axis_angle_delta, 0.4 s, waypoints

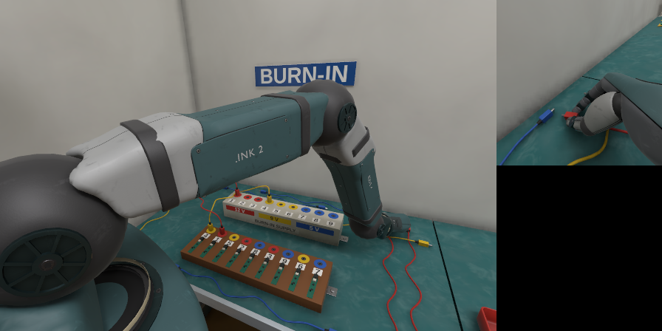R 798 -78 17, 64 44 -63, 58 -81 1, 0, tips 16 35 124, 16 57 126, 6 44 68. Base. Camera 62 -236 508, 64 66 -39, 70 -71 -6

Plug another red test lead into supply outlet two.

position: 0.1 0.1 2.0; rotation: -0.57 0.69 0.46 15.3; gripper: 0.0; thumb: 0.0 0.7 -0.2; index: 0.1 -0.7 -0.2; middle: 0.0 0.0 -0.4
base: 0.0 0.0 0.0
